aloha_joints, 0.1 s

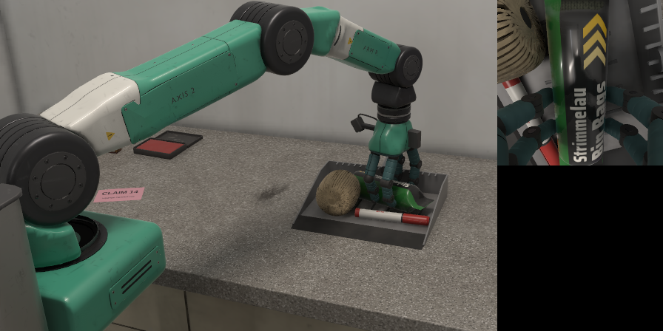R joints 25 72 45 0 62 -9, 662 -285 33, 0 0 -100, 96 -28 0, 46, tips 19 -31 146, 18 31 146, -18 31 146, -18 -31 146. Torso joints 929. Camera -531 -587 637, 82 41 -40, 42 -90 -7
[0.443, 1.262, 0.789, 0.001, 1.091, -0.157, 0.37, 0.019, -0.031, 0.146, 0.018, 0.031, 0.146, -0.018, 0.031, 0.146, -0.018, -0.031, 0.146, 0.929]

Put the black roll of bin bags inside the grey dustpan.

[0.444, 1.263, 0.788, 0.003, 1.091, -0.158, 0.41, 0.019, -0.035, 0.146, 0.018, 0.035, 0.146, -0.018, 0.035, 0.146, -0.018, -0.035, 0.146, 0.929]
